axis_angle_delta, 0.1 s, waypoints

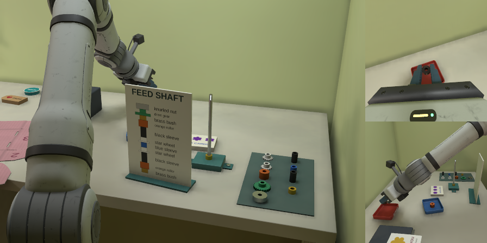R 727 350 75, 77 3 -64, 4 -100 0, 20. Camera -267 -440 483, 77 51 -38, 56 -83 0

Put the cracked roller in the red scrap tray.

position: 0.0 0.0 -1.5; gripper: 1.5
